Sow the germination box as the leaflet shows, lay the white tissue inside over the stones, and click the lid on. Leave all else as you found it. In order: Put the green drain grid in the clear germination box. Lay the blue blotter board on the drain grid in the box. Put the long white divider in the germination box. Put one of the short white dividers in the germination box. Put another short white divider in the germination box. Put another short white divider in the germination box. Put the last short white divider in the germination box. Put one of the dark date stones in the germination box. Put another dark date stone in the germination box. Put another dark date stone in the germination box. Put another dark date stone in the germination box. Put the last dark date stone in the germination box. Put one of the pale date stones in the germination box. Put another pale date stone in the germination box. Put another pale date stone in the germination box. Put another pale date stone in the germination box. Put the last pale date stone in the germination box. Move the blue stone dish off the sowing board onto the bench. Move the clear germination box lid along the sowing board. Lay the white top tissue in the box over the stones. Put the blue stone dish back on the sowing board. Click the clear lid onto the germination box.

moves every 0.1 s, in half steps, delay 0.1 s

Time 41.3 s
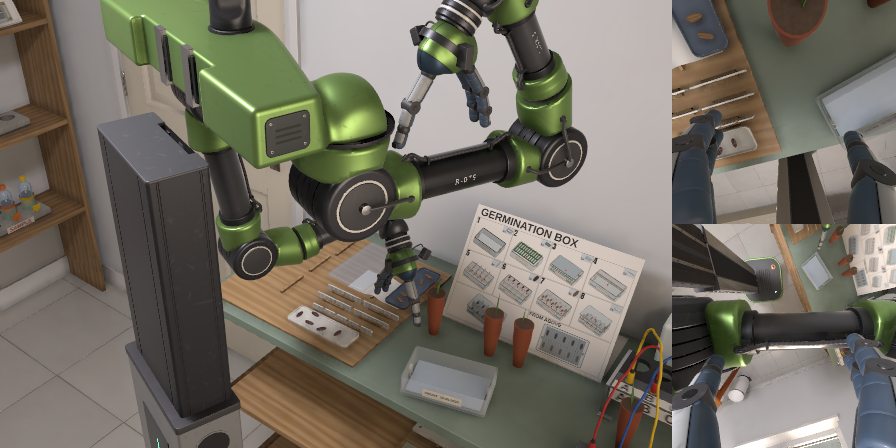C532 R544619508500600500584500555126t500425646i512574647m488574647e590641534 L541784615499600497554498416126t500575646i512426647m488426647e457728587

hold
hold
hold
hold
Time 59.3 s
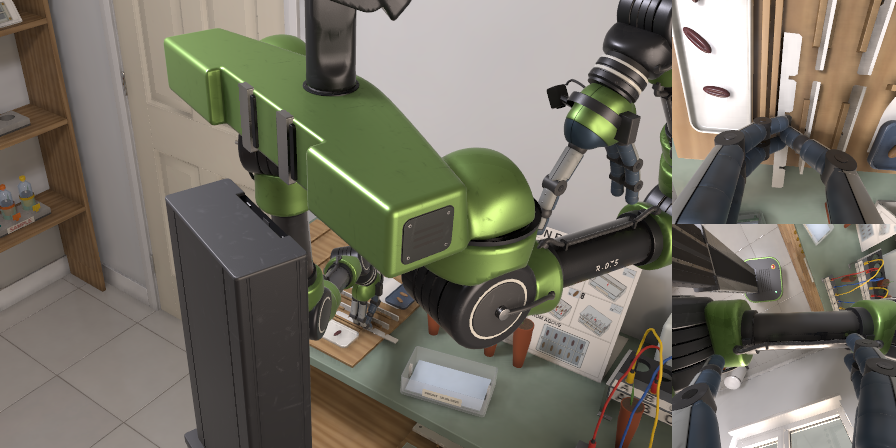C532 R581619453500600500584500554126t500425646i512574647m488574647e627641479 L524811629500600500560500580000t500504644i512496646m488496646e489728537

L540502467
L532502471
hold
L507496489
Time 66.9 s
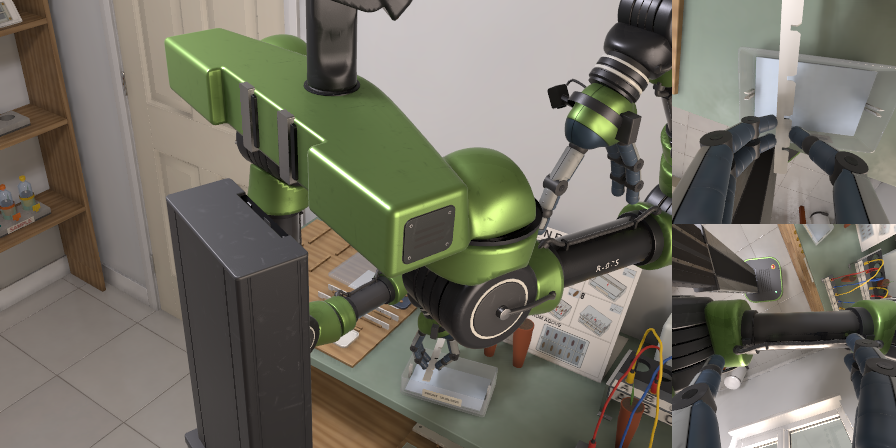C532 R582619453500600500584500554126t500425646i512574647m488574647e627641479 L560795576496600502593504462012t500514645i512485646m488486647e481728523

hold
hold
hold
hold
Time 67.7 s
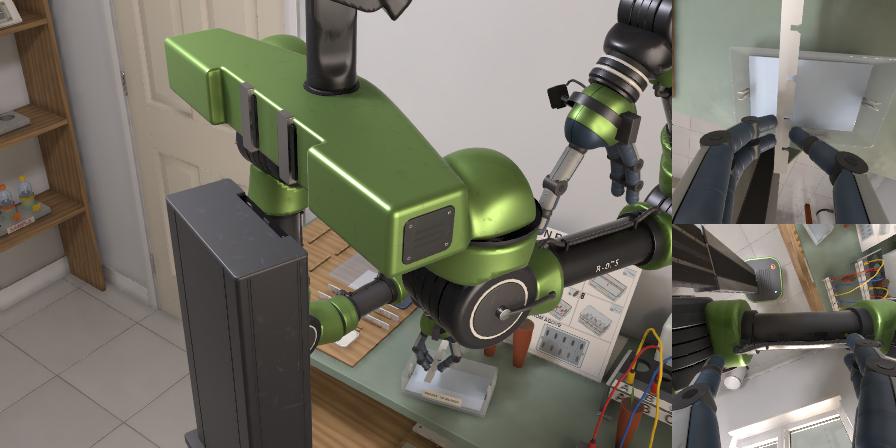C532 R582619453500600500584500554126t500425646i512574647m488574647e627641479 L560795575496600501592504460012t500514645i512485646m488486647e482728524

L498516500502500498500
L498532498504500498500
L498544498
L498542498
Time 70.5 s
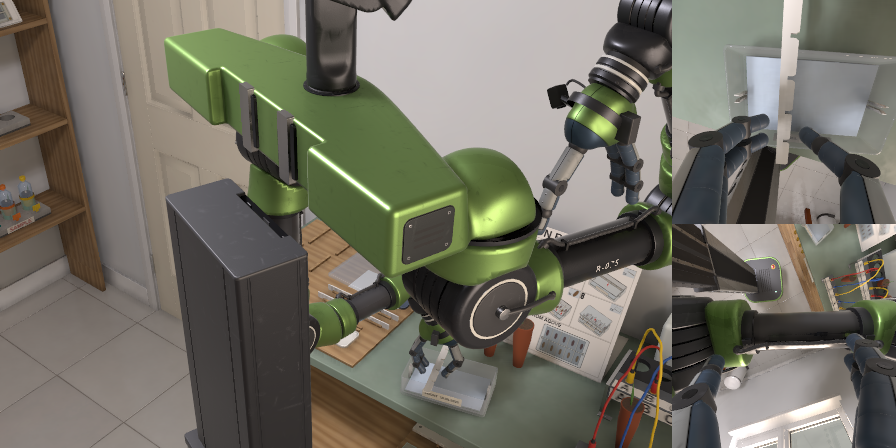C532 R582619453500600500584500554126t500425646i512574647m488574647e627641479 L560797575497600503592504460032t500525646i512476647m488476647e482728523

hold
hold
L498496500
hold
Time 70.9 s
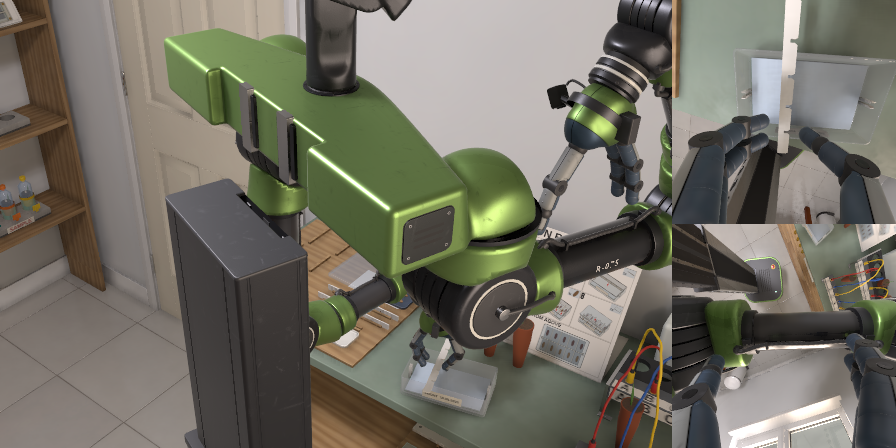C532 R582619453500600500584500554126t500425646i512574647m488574647e627641479 L560793575497600503592504460032t500525646i512476647m488476647e481728523

hold
L510500501507500515500t500494500i500504500m500505500
L522504504515500535500i500505500m500506500
L539508509525498558500t500494500i500505500
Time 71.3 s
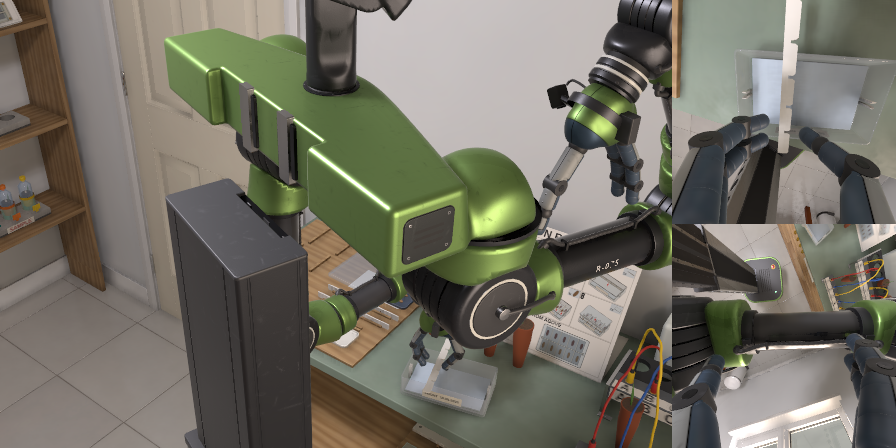C532 R582619453500600500584500554126t500425646i512574647m488574647e627641479 L560793575495600503592506460030t500524646i512476647m488477647e482728524

L551510512530498574500t500498499i500502500m500501499
L559510513535496584500t500495498i500503499m500503499
L559508513537496585500t500499500i500502500m500502500
L551504510534496574500i500502500
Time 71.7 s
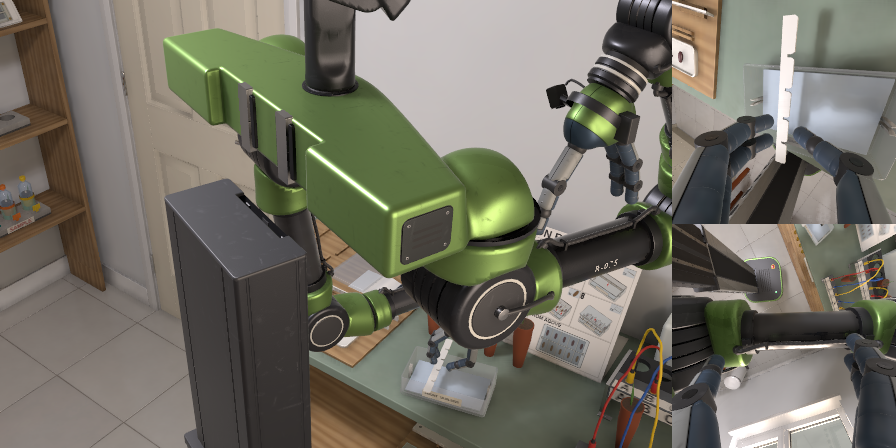C532 R581619453500600500584500554126t500425646i512574647m488574647e627641479 L566795577459589517582545464020t500518645i512481646m488482646e499727534

L539500507527498560500
L522498502517500537500
L508498501
hold
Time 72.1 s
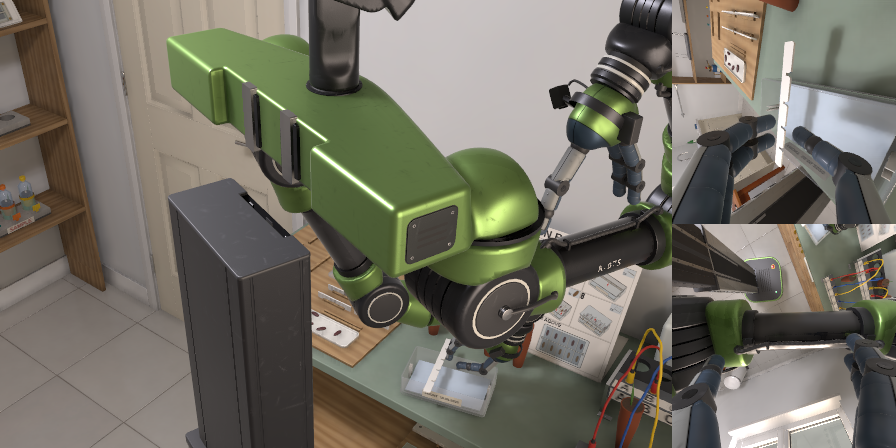C532 R582619453500600500584500554126t500425646i512574647m488574647e627641479 L574795579429564529559577476018t500518646i512483646m488483647e525719540

hold
L496500500500500500500
hold
hold
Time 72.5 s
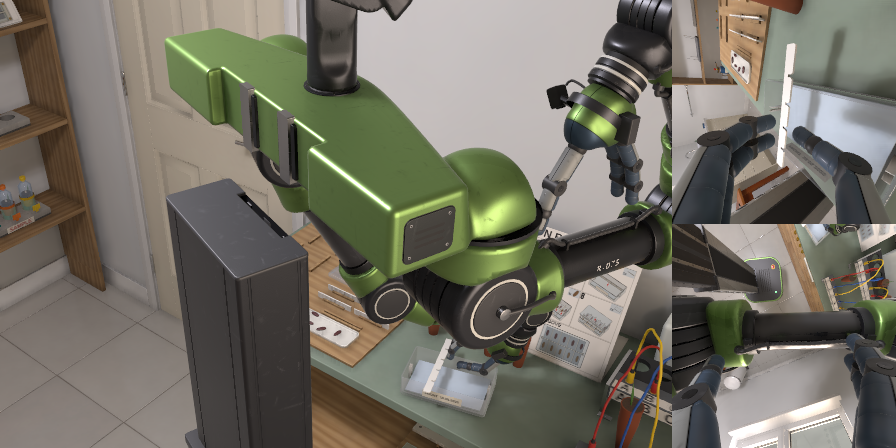C532 R581619452500600500584500554126t500425646i512574647m488574647e627641479 L574795580427562530557579477018t500518646i512483646m488483647e527718541

hold
L488506503
L477514508
L467522511
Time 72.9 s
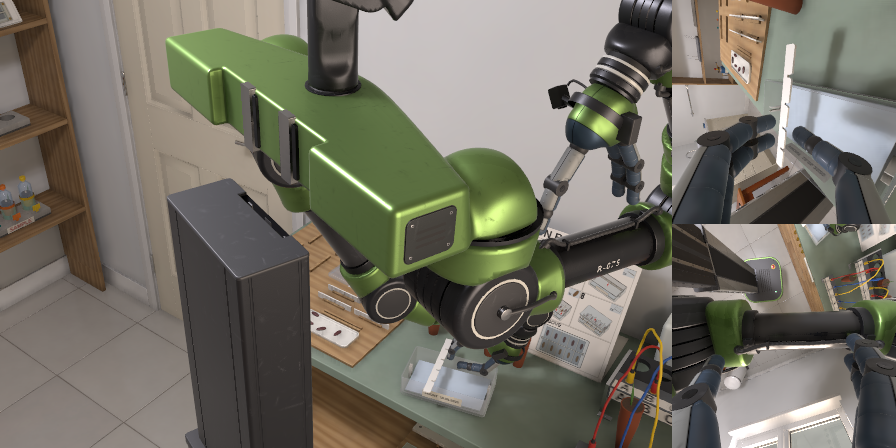C532 R582619453500600500584500554126t500425646i512574647m488574647e627641479 L574796580427561530557579477018t500518646i512483646m488483647e527718541

L463526513
L465526513
L469524512
L475520510
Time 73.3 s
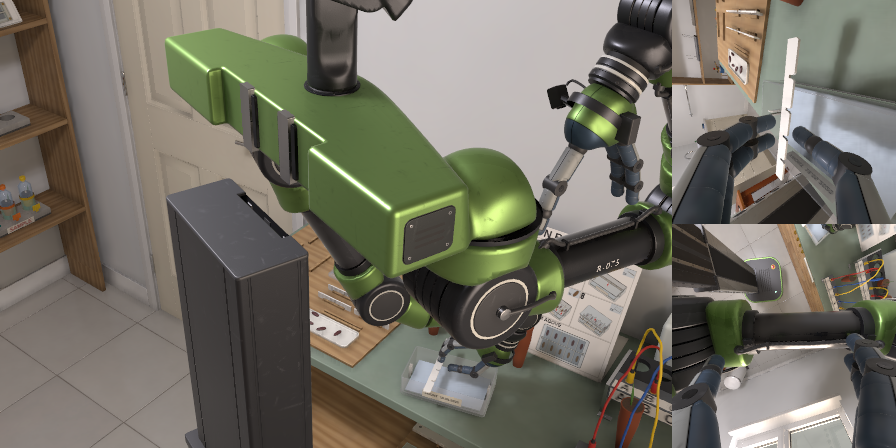C532 R582619453500600500584500554126t500425646i512574647m488574647e627641479 L568800582427561530557579477018t500518646i512483646m488483647e523720541

L479516508
hold
hold
hold
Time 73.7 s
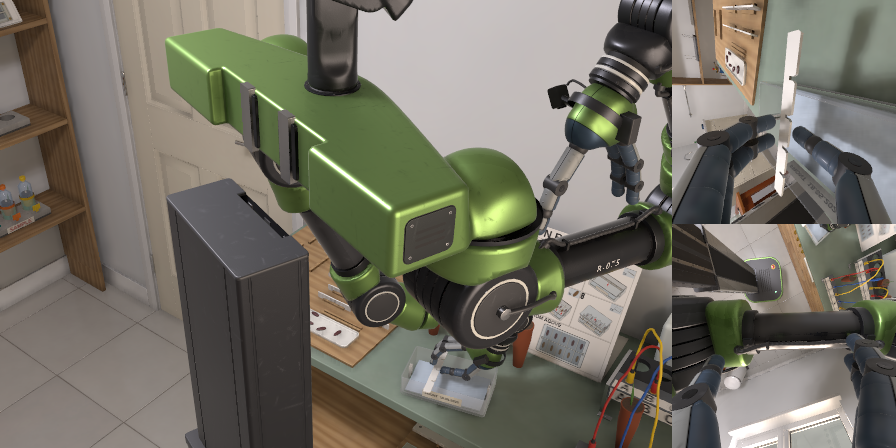C532 R582619453500600500584500554126t500425646i512574647m488574647e627641479 L565803583427561530557579477018t500518646i512483646m488483647e521720541

hold
Lt500495500i500504500m500505500
Lt500494500
Lt500494500i500505500m500505500
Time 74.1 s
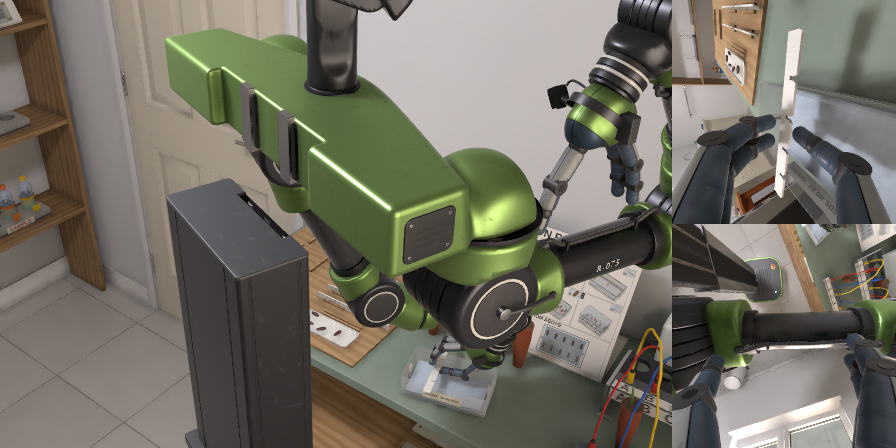C532 R582619453500600500584500554126t500425646i512574647m488574647e627641479 L565803583427561530557579477016t500517646i512483646m488484647e521720541

Lt500494500i500505500m500506500
Lt500494500i500505500m500505500
Lt500494500i500505500m500506500
Lt500499499i500505500m500501499
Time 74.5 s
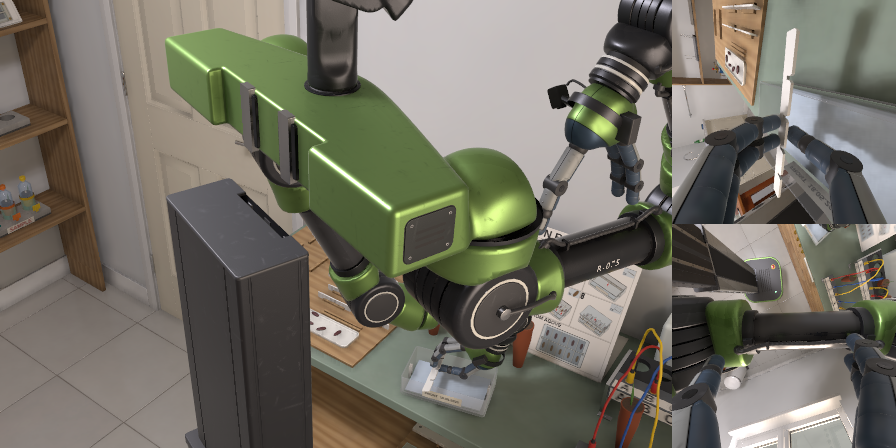C532 R582619453500600500584500554126t500425646i512574647m488574647e627641479 L565803583427561530557579477004t500510646i512489647m488490647e521720541

Lt500497498i500502499m500504498
Lt500494497i500504498m500507497
Lm500506498
hold
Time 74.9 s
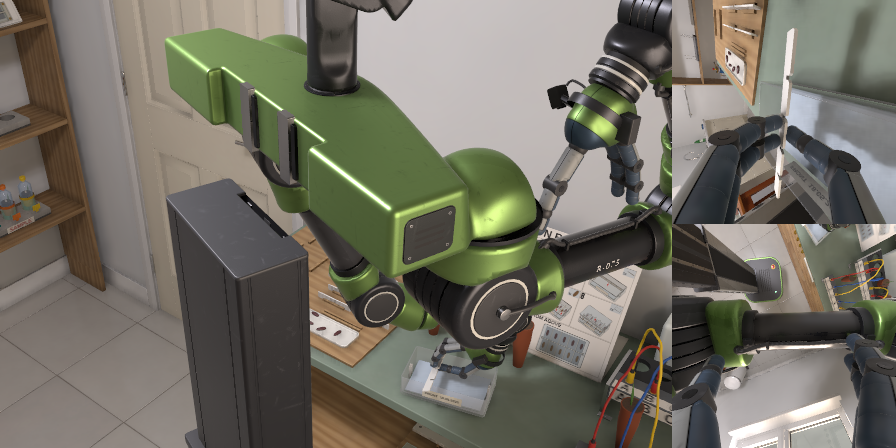C532 R582619453500600500584500554126t500425646i512574647m488574647e627641479 L565803583427561530557579477001t500508645i512490647m488490647e521720541

hold
Li500505498m500507497
hold
L498498500
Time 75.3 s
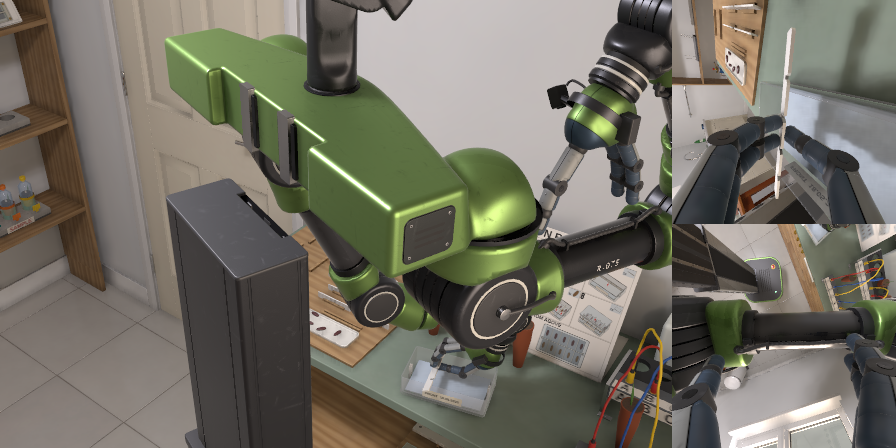C532 R582619453500600500584500554126t500425646i512574647m488574647e627641479 L565803583427561530557579477000t500507645i512490647m488490647e521720541

L498488500
L498476500
L498466498
L496464498
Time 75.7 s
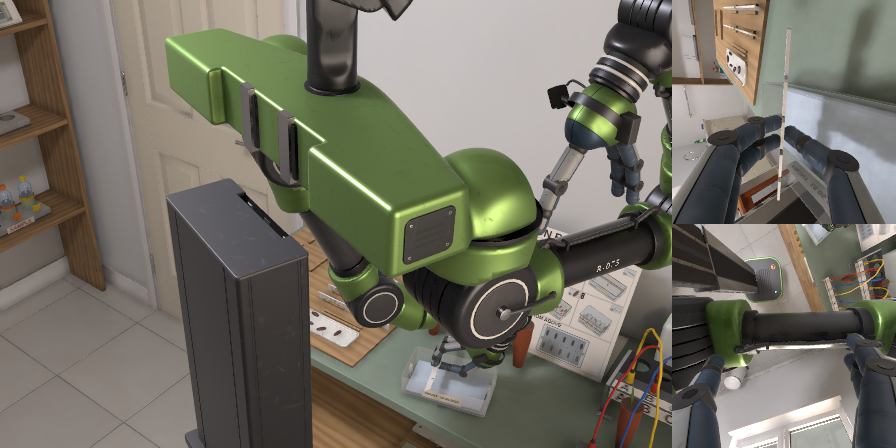C532 R582619453500600500584500554126t500425646i512574647m488574647e627641479 L565801583427561530557579477000t500507645i512490647m488491647e521721541

L496472498
hold
hold
hold
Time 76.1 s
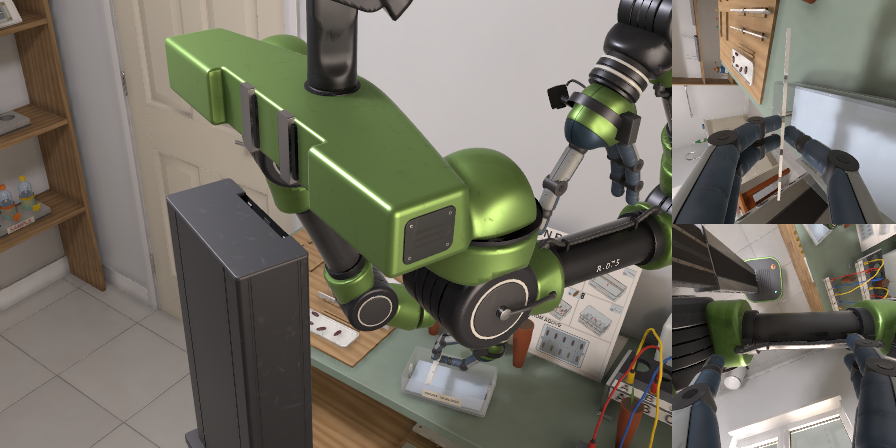C532 R582619452500600500584500554126t500425646i512574647m488574647e627641479 L564797583427562530557579477000t500507645i512490647m488491647e518722540

hold
L500486498488508497500
L502472496473520492500
L502466494453538484500
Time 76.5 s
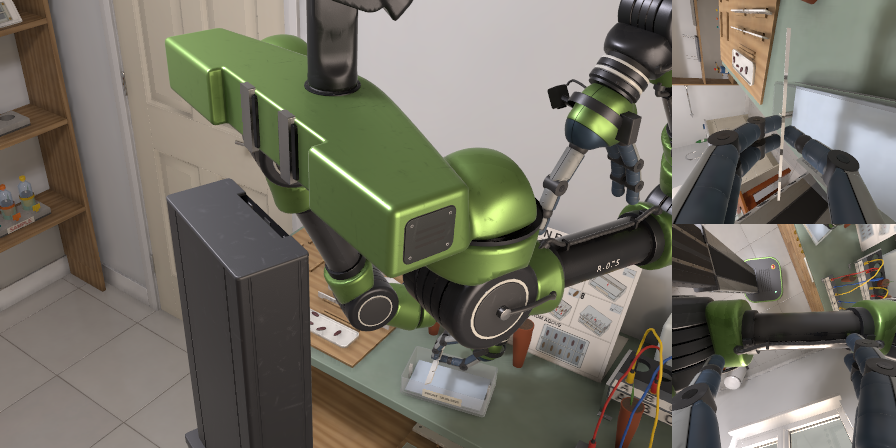C532 R582619453500600500584500554126t500425646i512574647m488574647e627641479 L565796583428562530557578475000t500507645i512490647m488491647e518722540

L501470492438554477500
L501478492430566473500
L503486492432574471500
L505492492435578469500
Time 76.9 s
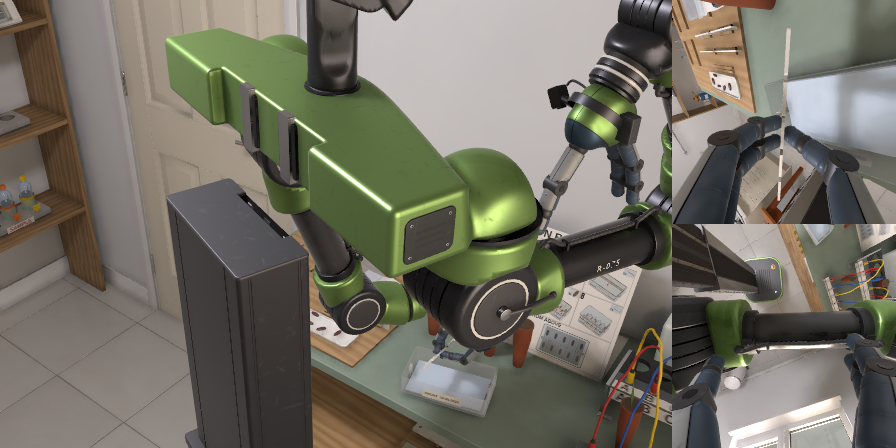C532 R582619452500600500584500554126t500425646i512574647m488574647e627641479 L566792582443578526553559439000t500507645i512490647m488491647e512724540

L505498492441582464500
L505504490453584460500
L503510488464586455500t500497498i500506497m500505498
L501514488476586450500
